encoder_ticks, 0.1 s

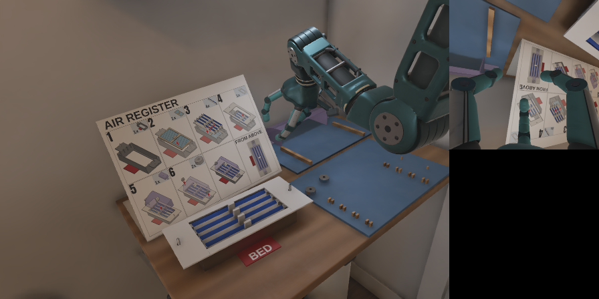R joints -4 8 107 -21 -92 -87, 514 38 148, 38 35 -85, -15 94 32, 71, tips 0 -51 153, 36 21 153, -34 20 153. Torso joints 803. Base. Camera -157 422 525, 83 -27 -49, -37 -92 -12
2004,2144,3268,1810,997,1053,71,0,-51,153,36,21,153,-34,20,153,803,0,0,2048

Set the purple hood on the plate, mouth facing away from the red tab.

2080,2176,3219,1810,1055,1092,50,0,-39,153,25,14,153,-23,14,153,803,0,0,2048
